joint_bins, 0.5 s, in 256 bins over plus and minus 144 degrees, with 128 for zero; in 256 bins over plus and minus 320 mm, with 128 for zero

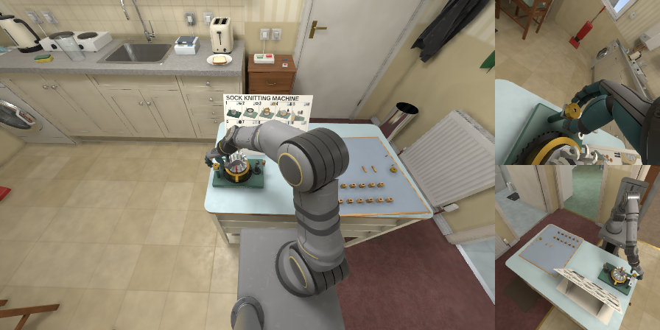R joints -25 24 7 106 44 30 -79, 421 303 123, 1 -2 -100, 28 96 -2, 32, tips 12 17 105, 20 61 105, 6 62 105. Torso joints 536. Base. Camera 12 161 699, 58 1 -81, 2 -100 0

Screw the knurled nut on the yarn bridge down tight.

129 145 133 101 112 161 106 97 128 128 128 128 128 128 128 128 128 128 128 128 128
